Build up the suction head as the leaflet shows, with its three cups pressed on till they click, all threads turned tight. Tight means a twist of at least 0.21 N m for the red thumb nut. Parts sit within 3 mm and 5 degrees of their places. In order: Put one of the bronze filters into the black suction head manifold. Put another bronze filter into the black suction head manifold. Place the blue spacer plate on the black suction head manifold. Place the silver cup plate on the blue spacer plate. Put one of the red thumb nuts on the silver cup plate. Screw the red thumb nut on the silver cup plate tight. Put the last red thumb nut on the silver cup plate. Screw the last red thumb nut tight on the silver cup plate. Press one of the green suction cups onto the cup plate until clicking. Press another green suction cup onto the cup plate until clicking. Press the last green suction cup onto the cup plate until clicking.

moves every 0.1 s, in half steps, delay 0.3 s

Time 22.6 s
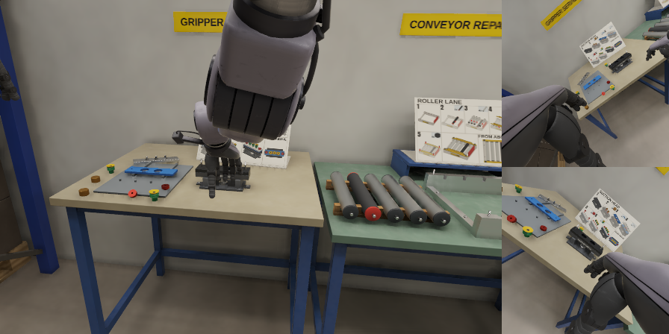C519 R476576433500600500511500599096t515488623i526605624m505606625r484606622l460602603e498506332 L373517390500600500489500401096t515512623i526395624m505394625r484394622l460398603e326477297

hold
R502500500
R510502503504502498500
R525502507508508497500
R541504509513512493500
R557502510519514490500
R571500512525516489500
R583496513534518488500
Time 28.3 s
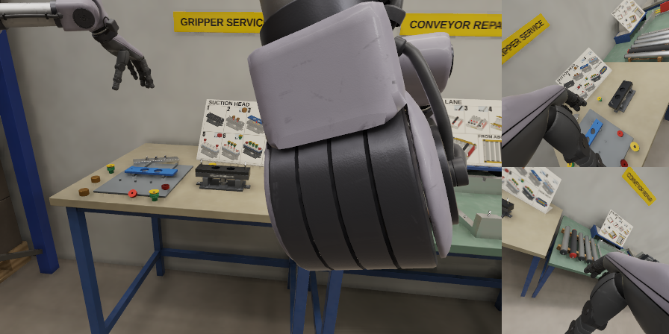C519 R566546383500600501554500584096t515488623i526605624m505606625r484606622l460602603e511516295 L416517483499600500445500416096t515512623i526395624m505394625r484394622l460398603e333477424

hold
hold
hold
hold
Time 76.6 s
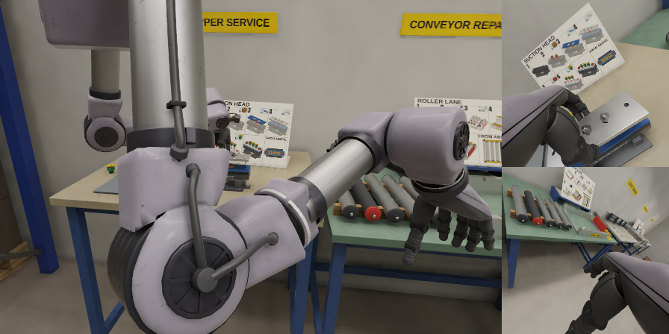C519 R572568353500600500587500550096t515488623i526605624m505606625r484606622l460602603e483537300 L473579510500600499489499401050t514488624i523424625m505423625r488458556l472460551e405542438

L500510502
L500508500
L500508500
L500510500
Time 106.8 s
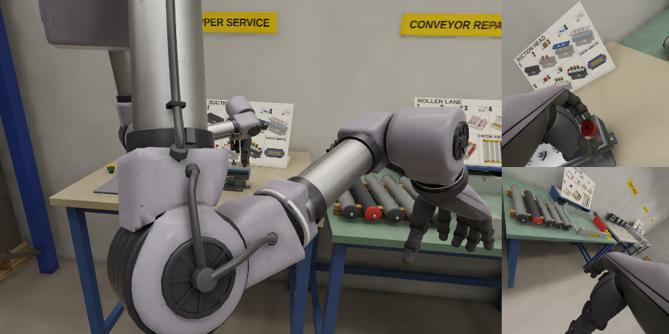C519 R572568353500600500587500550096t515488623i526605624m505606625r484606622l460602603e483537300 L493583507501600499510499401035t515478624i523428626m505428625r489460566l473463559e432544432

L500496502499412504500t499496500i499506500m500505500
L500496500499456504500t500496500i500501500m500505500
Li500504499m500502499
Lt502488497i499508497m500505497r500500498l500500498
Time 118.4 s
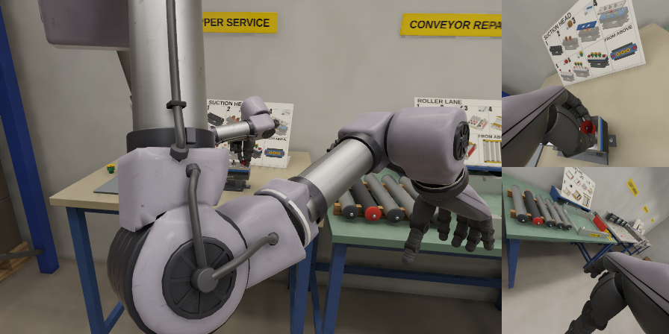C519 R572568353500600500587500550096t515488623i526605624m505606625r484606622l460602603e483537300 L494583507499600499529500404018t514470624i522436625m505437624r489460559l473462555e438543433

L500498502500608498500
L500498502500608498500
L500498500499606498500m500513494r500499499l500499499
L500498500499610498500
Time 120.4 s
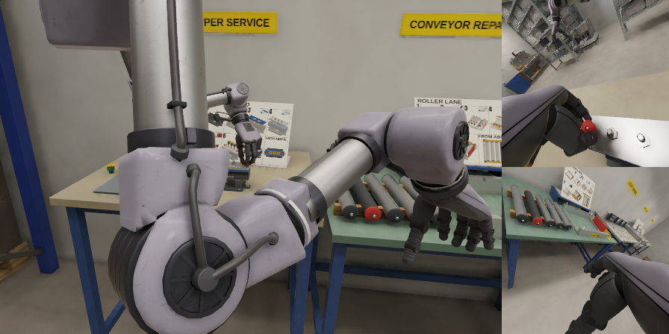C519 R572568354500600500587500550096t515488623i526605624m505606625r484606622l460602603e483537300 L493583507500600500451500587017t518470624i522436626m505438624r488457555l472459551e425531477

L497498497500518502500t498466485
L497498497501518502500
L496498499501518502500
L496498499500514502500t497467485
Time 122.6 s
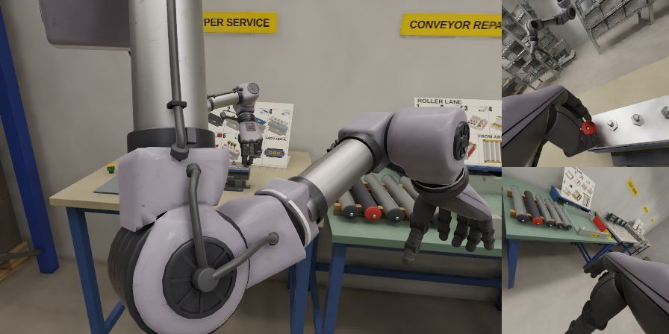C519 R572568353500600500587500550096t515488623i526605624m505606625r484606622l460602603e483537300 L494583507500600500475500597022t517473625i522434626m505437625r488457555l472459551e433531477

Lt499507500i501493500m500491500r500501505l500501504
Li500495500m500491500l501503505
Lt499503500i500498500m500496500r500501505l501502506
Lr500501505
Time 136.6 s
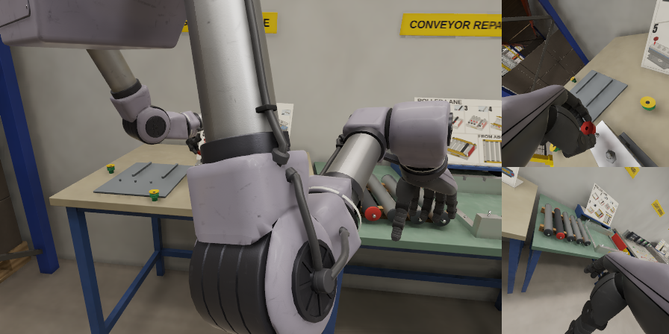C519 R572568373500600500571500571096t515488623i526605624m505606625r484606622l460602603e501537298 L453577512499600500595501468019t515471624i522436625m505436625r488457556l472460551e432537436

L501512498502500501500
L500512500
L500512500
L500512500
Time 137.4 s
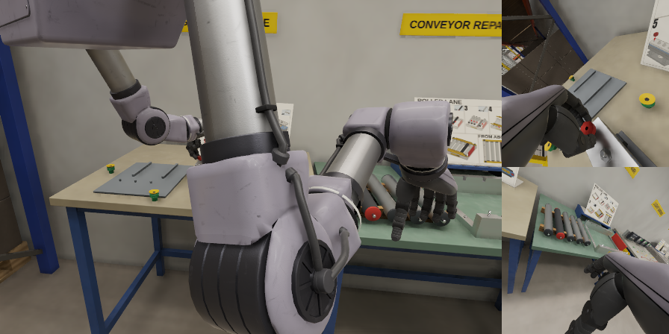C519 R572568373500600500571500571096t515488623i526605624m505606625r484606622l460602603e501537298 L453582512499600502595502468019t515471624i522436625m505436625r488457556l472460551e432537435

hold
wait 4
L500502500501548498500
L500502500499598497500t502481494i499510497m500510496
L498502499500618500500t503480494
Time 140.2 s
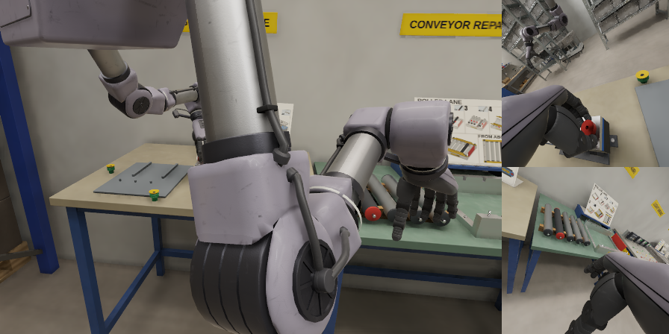C519 R572568373500600500571500571096t515488623i526605624m505606625r484606622l460602603e501537298 L453583512501600500462500592023t516473624i522435626m505436625r488457556l472460551e414524464

Lr500501505l500501504
Lt499502500r500501506l500501504
Li500499500r500501506l500501505
L498500499r500501505l500501504
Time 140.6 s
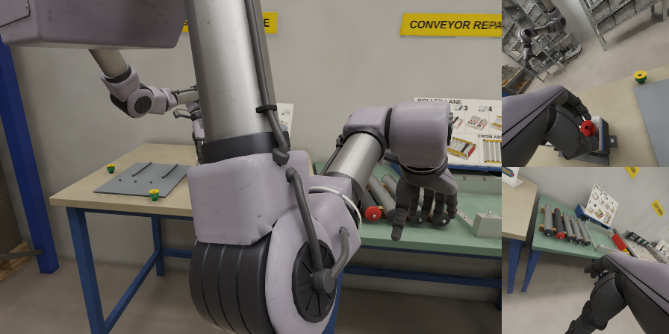C519 R572567373500600500571500571096t515488623i526605624m505606625r484606622l460602603e501537298 L453583512500600500462500592033t516478624i523429625m505430625r488458558l472461553e414524464

Lr500501504l500501504
hold
hold
L499502502500452500500
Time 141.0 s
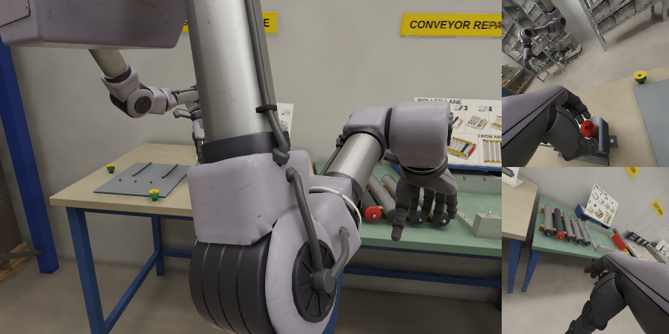C519 R572568373500600500571500571096t515488623i526605624m505606625r484606622l460602603e501537298 L452583512500600500462500592034t515478624i523428625m505429625r489459564l473462558e414524464

L499502502500406500500
L495500497500386500500
L502500496499382497500
L504500497499384497500
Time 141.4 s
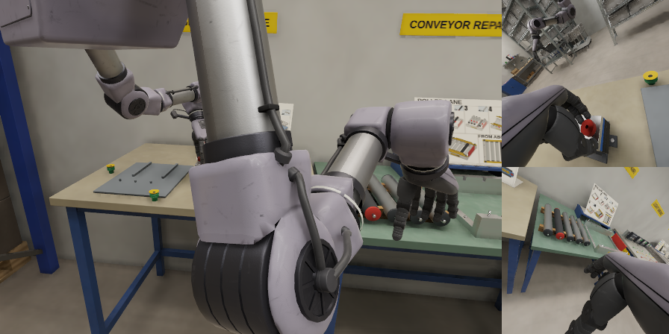C519 R572567373500600500571500571096t515488623i526605624m505606625r484606622l460602603e501537298 L452583512499600501434499575034t515478624i523428625m505429625r489460566l473462559e404526462

L504500502501382498500
L504500500502382496500
L504500497502384496500
L503500499501386498500
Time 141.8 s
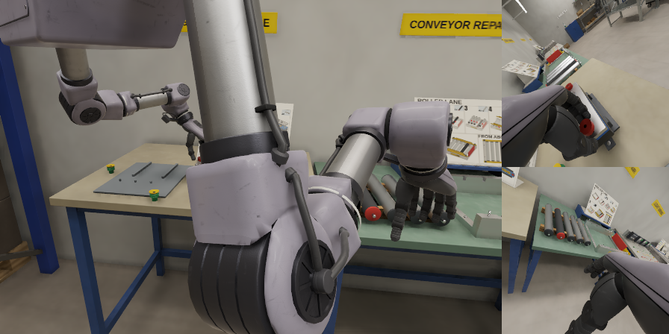C519 R572568373500600501571500571096t515488623i526605624m505606625r484606622l460602603e501537297 L452583512498600500400498500034t515478624i523428625m505429625r489460566l473462559e381529450

L504498500503384499500
L503500499503384499500
L503500499502386501500
L502500501502386501500
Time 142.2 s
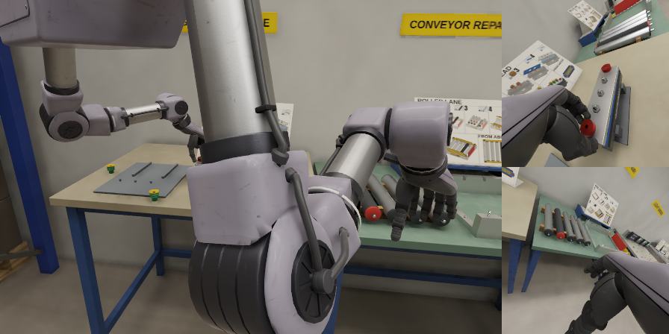C519 R572568373500600500571500571096t515488623i526605624m505606625r484606622l460602603e501537298 L452583512499600499427499432034t515478624i523428625m505429625r489460566l473462559e381535436

L502500501502386501500
L502500501501384503500
L504500502501384503500t500498500i500502500m500502500
L504498502501384503500t500495500i499505500m500505500
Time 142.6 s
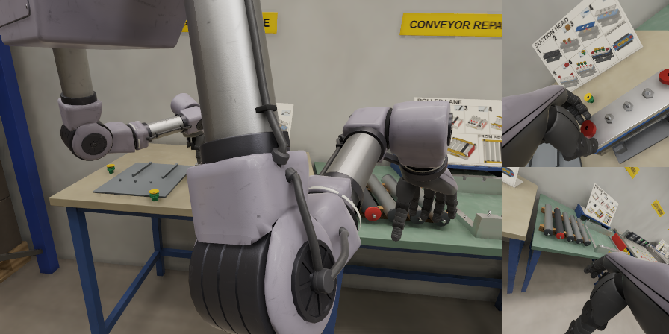C519 R572567373500600500571500571096t515488623i526605624m505606625r484606622l460602603e501537298 L452583512501600499502499400034t515478624i523428625m505429625r489460566l473462559e401543423

L500498500499382502500t500495500i499505500m500505500
L500498500499384502500t500495500i499506500m500505500
L500498500498390504500t500498500i499506500m500505500
L500496500498432504500t500500499i499506500m500505500
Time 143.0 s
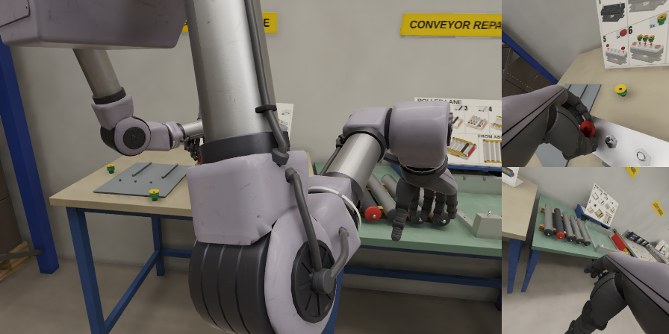C519 R572568373500600500571500571096t515488623i526605624m505606625r484606622l460602603e500537298 L453583512502600500583499444026t515474624i522432626m505433625r489460566l473462559e426540430

L500498500499476502500t500501500i500501500m500503500
Lt501491498i500504498m500504498r500500499l500500499
Lt502482496i500507498m500506497r500500497l500500497
L502500501499508502500t502476493i499510497m500509496
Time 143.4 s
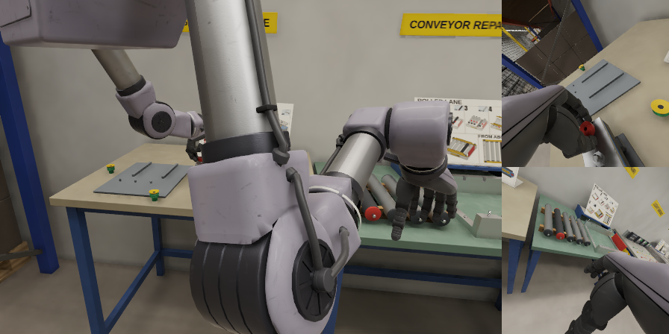C519 R572568373500600500571500571096t515488623i526605624m505606625r484606622l460602603e501537298 L452583512500600501600500492022t515475624i522438626m505437626r489460566l473462559e435534441

L500500500500546500500t502479493m500510495r500500497
L500500500500588500500t502479493i499512496m500511495r500500497l500500498
L499500497500610500500m500512495l500500498
L498500499500614500500t501479493m500511496r500500497l500500498
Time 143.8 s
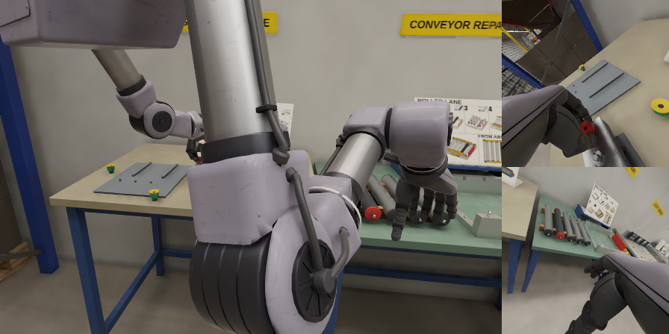C519 R572567373500600500571500571096t515488623i526605624m505606625r484606622l460602603e501537298 L453583512500600500599500486019t515471624i522437626m505436626r489460563l473462557e435534441

L498500499500616500500l500499498
L498500499503616499500r500499497l500499498
L498500499503616499500
L496500498501616498500r500499498l500499498
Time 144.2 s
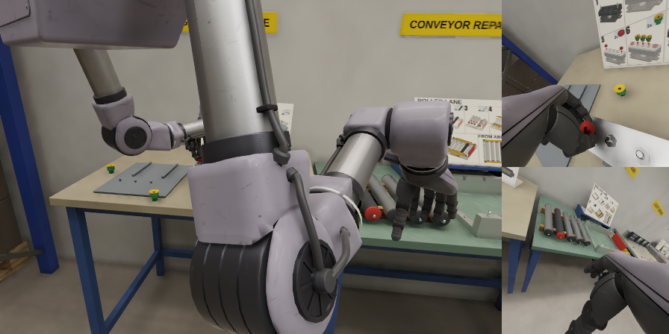C519 R572567373500600500571500571096t515488623i526605624m505606625r484606622l460602603e501537298 L453583512500600499560499420018t516471624i522438625m505437625r489460560l473462555e423541427

L496500500501614498500
L496500500501616498500
L497498501500614500500t500479493r500499499l500499499
L497498501498614499500
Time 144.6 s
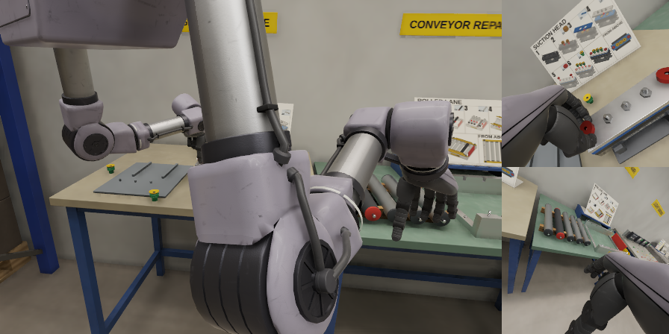C519 R572567373500600500571500571096t515488623i526605624m505606625r484606622l460602603e501537297 L453583512499600500478500402018t516471624i522438625m505437625r488459557l472461552e402543423

L496500500498616499500
L496500503498614499500
L496500503498616499500
L496498503498614499500
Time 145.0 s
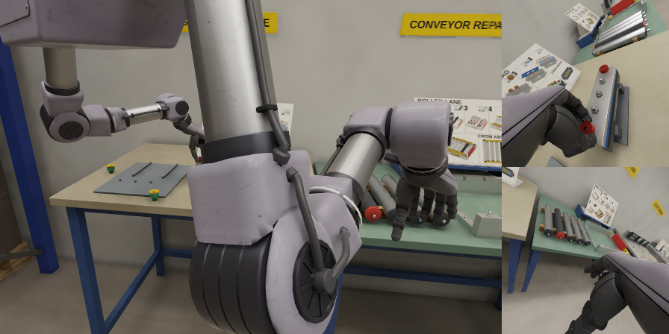C519 R572568373500600500571500571096t515488623i526605624m505606625r484606622l460602603e501537297 L453583511499600500413499451018t516471624i522438625m505437626r488458556l472460551e382535436

L498498504498614499500
L498500504498616499500t499484495i499509497m500508496
L498500504497616501500t500495499i500503499m500503499
L500498504497608501500t500501500i500499500m500500501
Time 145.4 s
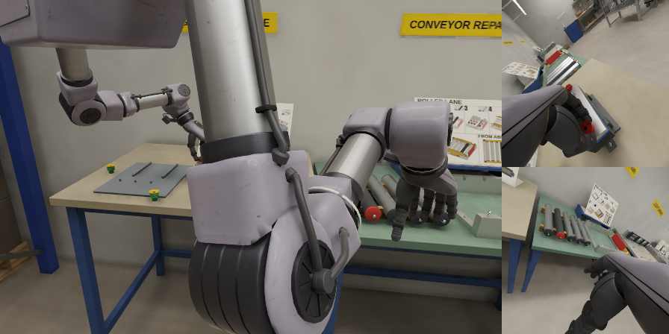C519 R572568372500600500571500571096t515488623i526605624m505606625r484606622l460602603e501537298 L453583511499600501406499533018t516471624i522438625m505437626r488458556l472460551e385528453

L501496503497570501500m500500501
L500498500499528502500t499501500m500500499
Lt499501500i500500499m500499499
Lt499503500i500498500m500497499
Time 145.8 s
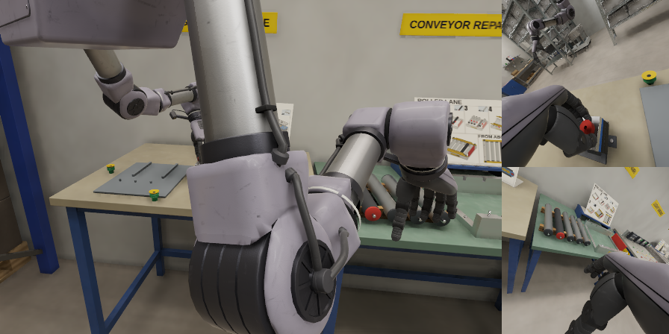C519 R572567373500600500571500571096t515488623i526605624m505606625r484606622l460602603e500537298 L453583512501600500460501592022t517472624i522435626m505435627r488458556l472460551e413524464

Lt499507500i501492500m500492500r500501503l500501502
L500500500499492502500m500494500r500501505l500501504
L500500500499452502500t500503500i500496500r500501505l500501504
L500500500500410500500r500501506l500501505
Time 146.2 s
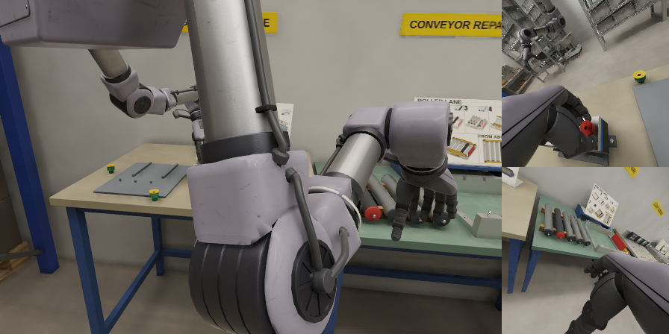C519 R572568373500600500571500571096t515488623i526605624m505606625r484606622l460602603e501537298 L452583512500600500462500593028t515476624i522432626m505432626r488458557l472460551e414524464

L496500498500390500500t500499500r500501505l500501504
L499500497501384498500r500501504l500501504
L502500496499386497500l500501502
L503502504502384496500m500499500
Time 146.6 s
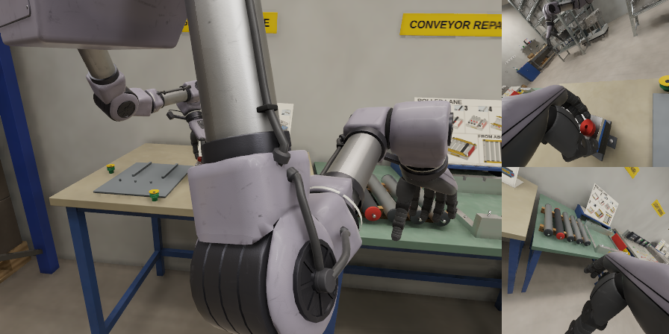C519 R572568373500600500571500571096t515488623i526605624m505606625r484606622l460602603e501537297 L452583512498600500419498559035t515479624i523428626m505428626r489460564l473461557e397527459

L506502501501384498500m500499500
L505500496501386498500
L503500499502386496500
L502500501504384497500
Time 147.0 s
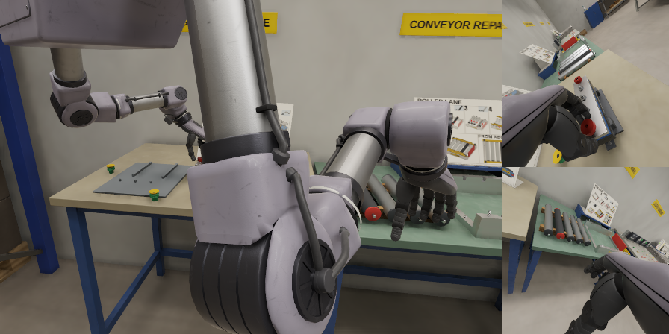C519 R572568373500600500571500571096t515488623i526605624m505606625r484606622l460602603e501537297 L452583512498600499402498478035t515478624i523428626m505429625r489460566l473462559e380531446

L501500498502384501500
L503498499502384501500
L504498502502382501500
L502500501501384503500
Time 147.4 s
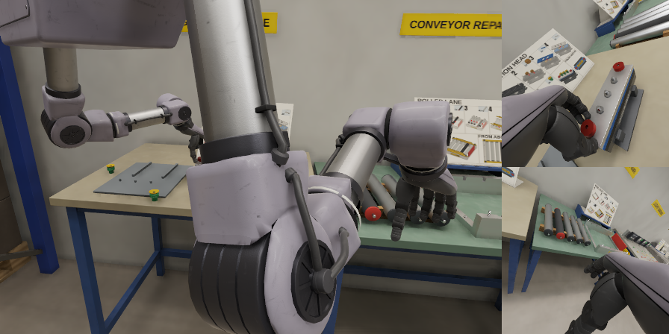C519 R572568373500600500571500571096t515488623i526605624m505606625r484606622l460602603e501537298 L453583512500600499442499419035t515478624i523428626m505428625r489460566l473462559e385538432

L502500501501384503500
L502500501501386503500t500498500i500503500m500501500
L502500501501386503500t500495500i499506500m500505500
L502498501499384502500
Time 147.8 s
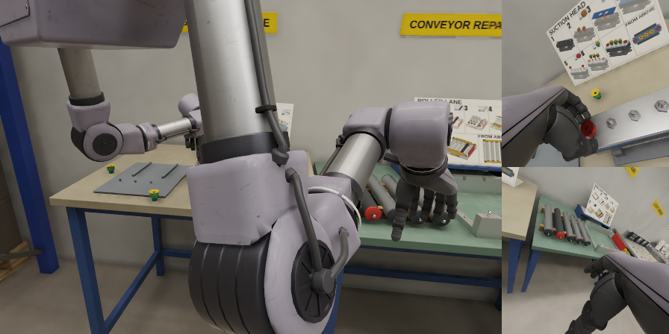C519 R572568373500600500571500571096t515488623i526605624m505606625r484606622l460602603e500537298 L453583512501600499524499403035t515478624i523428626m505428625r489460566l473462559e407543422

L500498500499384502500t500496500i499506500m500505500
L500498500498390504500t500499500i499506500m500505500
L500498500498432504500t500501500i499506500m500505500
L500498500499474502500i500501499m500502500
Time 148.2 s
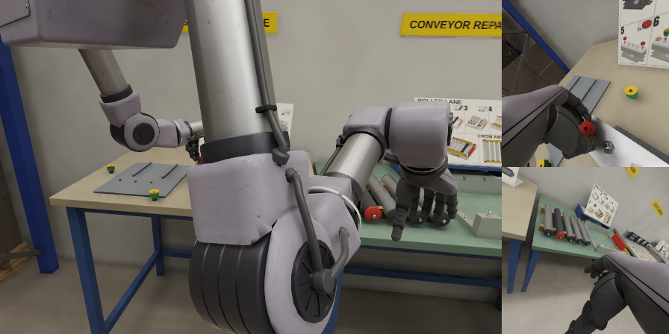C519 R572568373500600500571500571096t515488623i526605624m505606625r484606622l460602603e500537298 L453583512502600500588499453026t515474624i522434626m505433625r489460566l473462559e427540430

Lt500492498i500505498m500504498r500500499
Lt501483496i499508497m500507497r500500497l500500498
L501500498497508501500t502478493i499512496m500510495
L501500498498546499500t502480494r500500497l500500497
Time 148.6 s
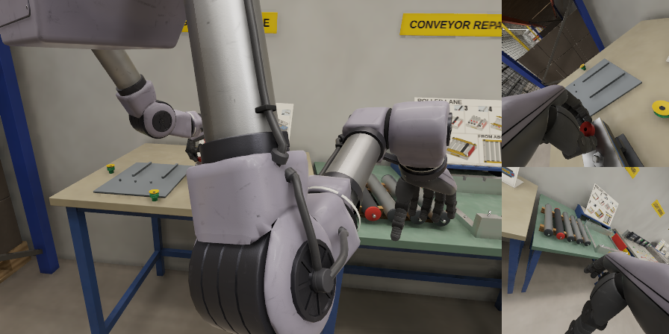C519 R572568373500600500571500571096t515488623i526605624m505606625r484606622l460602603e501537298 L452583512500600501600500493023t515475624i522437626m505436626r489460566l473462559e435534441

L501500498500590500500t502482495m500509496r500500497
L499500497502610501500t501481494i499512496m500510496l500500498
L499500497502614501500r500500497l500500498
L499500497500614500500r500499497l500500498
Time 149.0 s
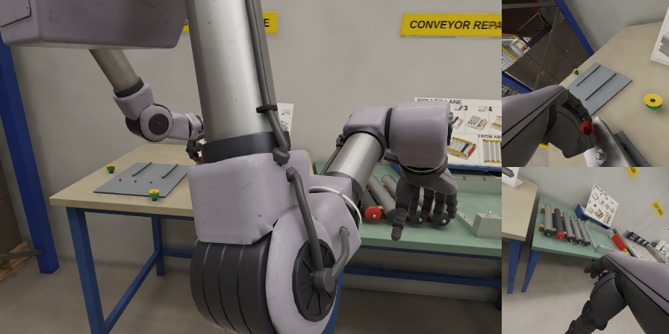C519 R572568373500600500571500571096t515488623i526605624m505606625r484606622l460602603e501537298 L453583512500600500592500460019t516471624i522438625m505437625r489460562l473462556e430538434

L499500497500616500500l500499498
L496500498501616498500
L496500498501616498500r500499498l500499498
L496498498501616498500
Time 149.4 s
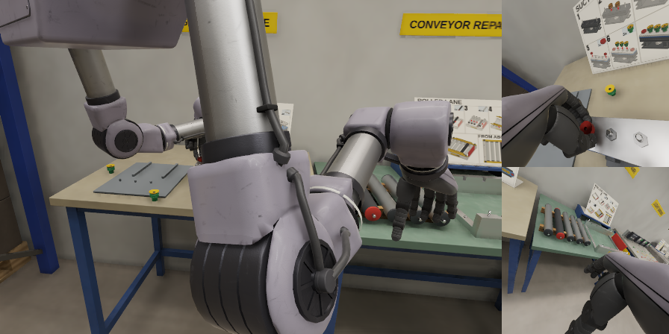C519 R572567373500600500571500571096t515488623i526605624m505606625r484606622l460602603e501537298 L453583512500600499541499409018t516471624i522438625m505437625r488459558l473462554e418542425

L496498498501616498500
L496500500501616498500r500499499l500499499
L496500500501618498500
L495500502498618499500
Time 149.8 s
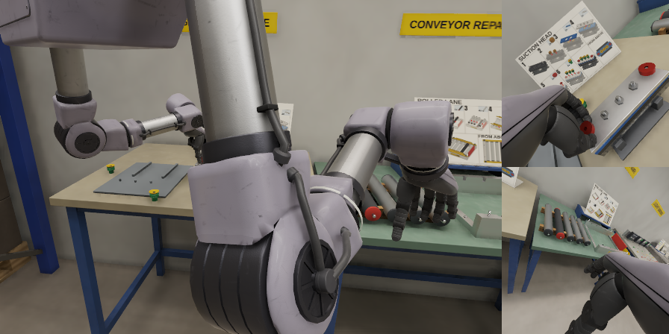C519 R572567373500600500571500571096t515488623i526605624m505606625r484606622l460602603e501537297 L453583512499600500450499413018t516471624i522438625m505437625r488458556l473461552e391540427

L496500503498618499500
L496500503499614497500
L496498503499616497500
L498498504500614500500
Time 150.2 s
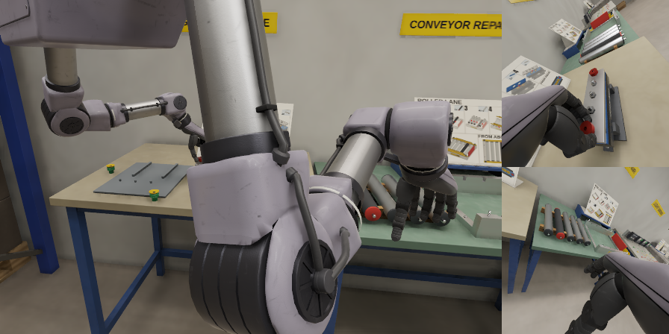C519 R572568373500600500571500571096t515488623i526605624m505606625r484606622l460602603e501537298 L453583511499600500402499481018t516471624i522438625m505437625r488457556l472460551e380531445

L498498504500616500500t499486496i499510497m500507497
L500500504500618500500t500495499i500503499m500502499
L500498504497606501500t500501500i500499500m500499500
L501498503497568501500
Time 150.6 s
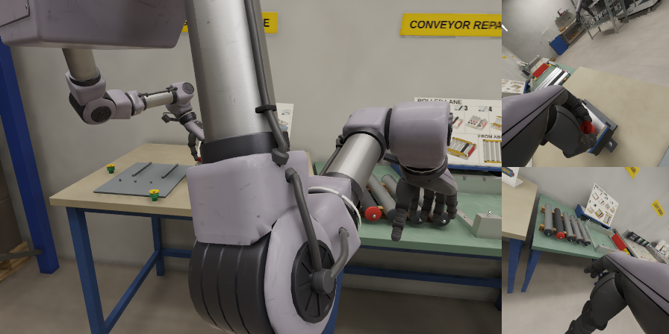C519 R572568372500600500571500571096t515488623i526605624m505606625r484606622l460602603e500537298 L452583511500600501421499562018t516471624i522438625m505437625r488457556l472460551e397527459

L502498501499528502500t499501500
Lt499501500i500500499m500499500
Lt500503500i500498500m500497500
Lt499506500i501492500m500494500r500501503l500501502
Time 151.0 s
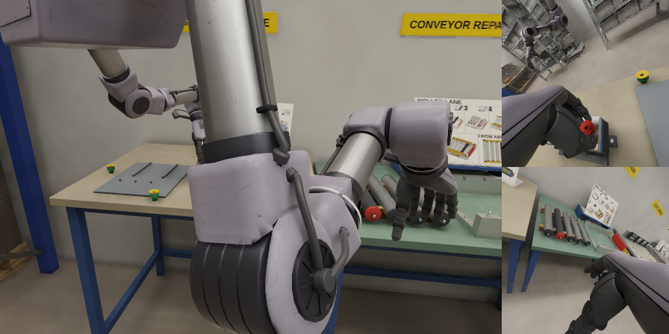C519 R572567373500600500571500571096t515488623i526605624m505606625r484606622l460602603e500537298 L452583512501600500461501592022t517472624i522435626m505435625r488457556l472460551e413524464

L500500500499492502500i501492500r500502506l500501504
L500502500500452500500t499502500i500495500r500503507l501502505
L497502501500410500500i500499500r500501506l500501505
L496500498500390500500i500501500r500500504l500501504
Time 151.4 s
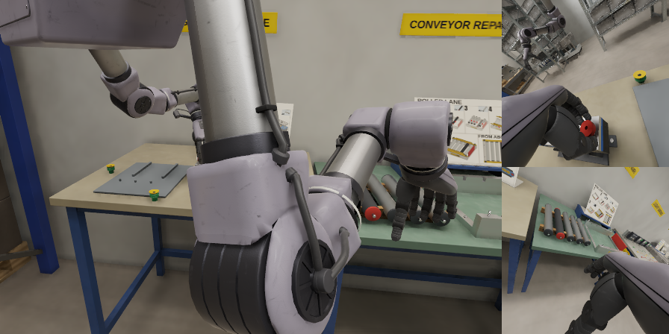C519 R572568373500600500571500571096t515488623i526605624m505606625r484606622l460602603e501537298 L453583512500600500462500592031t516477624i522431625m505431625r488458557l473461552e414524464

L501498498501384498500r500500503
L502498496499386497500
L503502504502384496500m500498501l500500501
L506502501501384498500
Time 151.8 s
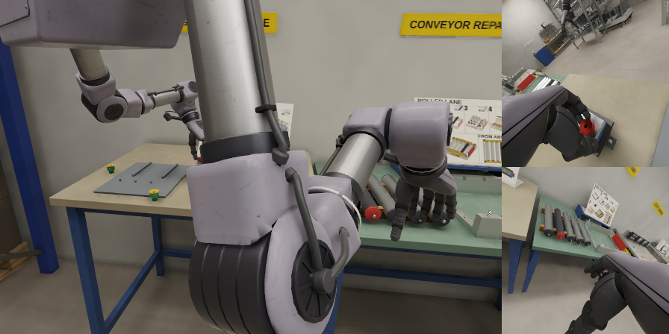C519 R572568372500600500571500571096t515488623i526605624m505606625r484606622l460602603e501537297 L452583511498600500409498541033t515478624i523428625m505430624r489460565l473463559e390528456

L504500497501384498500
L503500499502386496500
L502500501503384499500
L503500499502382501500
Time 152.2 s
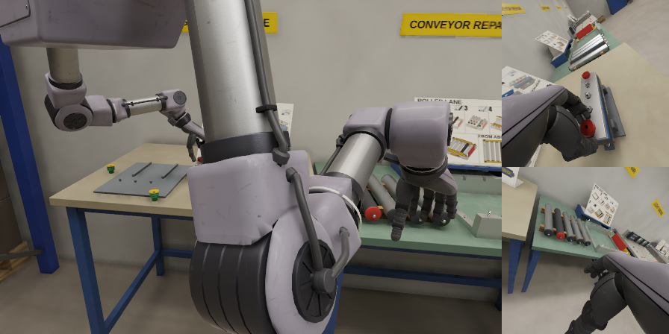C519 R572568373500600500571500571096t515488623i526605624m505606625r484606622l460602603e501537298 L453583512498600499405498469034t515478624i523428625m505429625r489460566l473463559e380531446

L503498499502384501500
L502498501504386502500
L502500501503384504500
L502500501501384503500
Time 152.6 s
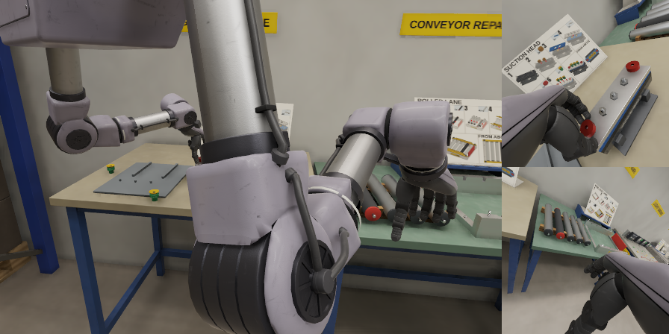C519 R572567373500600500571500571096t515488623i526605624m505606625r484606622l460602603e501537298 L453583512501600499471499404034t515478624i523428625m505429625r489460566l473463560e395542425

L502500501501386503500t500499500i500502500m500502500
L500500500501382503500t500496500i500505500m500505500
L502498501499384502500
L502498501499382502500t500496500i500505500m500505500
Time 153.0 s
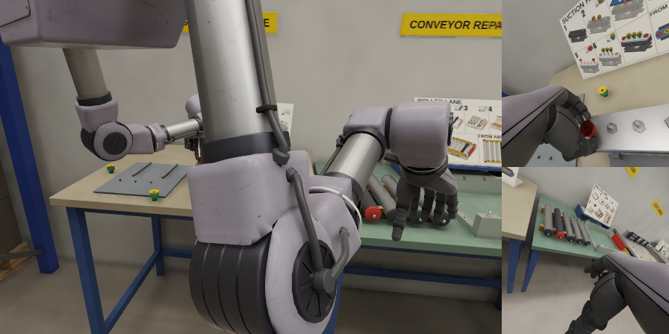C519 R572568373500600500571500571096t515488623i526605624m505606625r484606622l460602603e500537298 L452583512501600499553499415033t515477624i523429625m505429625r489460566l473463560e418543425

L502498501499394502500t500497500i500505500m500505500
L500498500498432504500t500497500i500505500m500505500
L498498499t500496500i500503500m500501500
L499498497499494502500t500497500m500503499
